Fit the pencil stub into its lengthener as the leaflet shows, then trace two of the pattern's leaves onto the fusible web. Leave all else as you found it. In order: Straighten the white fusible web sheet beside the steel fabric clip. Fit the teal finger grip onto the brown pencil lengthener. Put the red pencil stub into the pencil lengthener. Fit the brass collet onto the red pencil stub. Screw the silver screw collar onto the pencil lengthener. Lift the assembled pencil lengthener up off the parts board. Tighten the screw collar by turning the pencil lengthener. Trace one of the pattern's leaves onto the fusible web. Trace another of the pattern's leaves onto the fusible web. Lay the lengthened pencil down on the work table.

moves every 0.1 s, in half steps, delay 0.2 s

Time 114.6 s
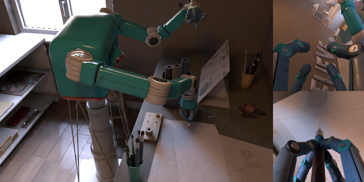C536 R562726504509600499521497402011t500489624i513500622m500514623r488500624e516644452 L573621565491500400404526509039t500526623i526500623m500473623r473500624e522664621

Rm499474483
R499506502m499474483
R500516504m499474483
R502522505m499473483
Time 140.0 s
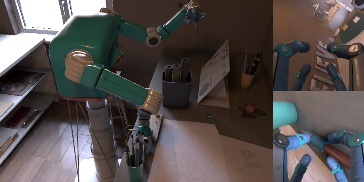C536 R501751469493562422574556538041t500473623i528500621m500528621r474500624e510664461 L573621565491500400404526509039t500526623i526500623m500473623r473500624e522664621

R497496501i516500503m500508503
R497494501
R497490501i512500503m500504502
R497482501m500502501
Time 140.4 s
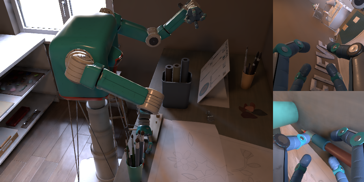C536 R501749469493562422574556538046t500474623i534500623m500533624r474500624e510664461 L573621565491500400404526509039t500526623i526500623m500473623r473500624e522664621

R498466504i505500501m500494499
R498448508i494500499m500491498
R499430518i486500498e521452507
R499416531i485500498e529432527
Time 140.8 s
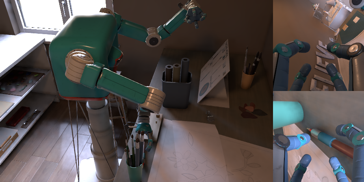C536 R501744469493562422574556538046t500474623i543500625m500534625r474500624e511661460 L573621565491500400404526509039t500526623i526500623m500473623r473500624e522664621

R501408539i489500499e530418541
R501412539498500499500e525420543
R500434530i497500500m500499500e514444533
R498460520e507464524
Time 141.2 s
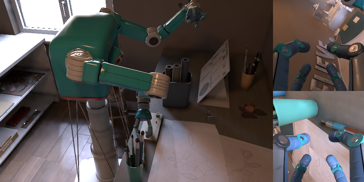C536 R502726477494562422574555538040t500474623i529500623m500527623r474500624e517647464 L573621565491500400404526509039t500526623i526500623m500473623r473500624e522664621

R498480508
R499492502
hold
hold
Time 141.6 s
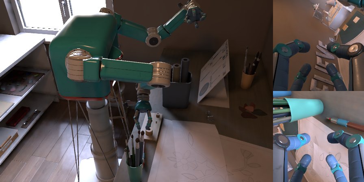C536 R502719480494562422574556538040t500474623i527500623m500527623r474500624e519637470 L573621565491500400404526509039t500526623i526500623m500473623r473500624e522664621

hold
hold
hold
hold
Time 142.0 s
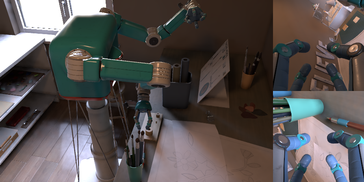C536 R502719480494562422574556538040t500474623i527500623m500527623r474500624e519637470 L573621565491500400404526509039t500526623i526500623m500473623r473500624e522664621

hold
hold
hold
hold
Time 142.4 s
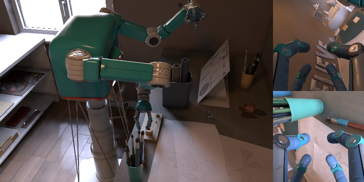C536 R502719480494562422574556538040t500474623i527500623m500527623r474500624e519637470 L573621565491500400404526509039t500526623i526500623m500473623r473500624e522664621

done
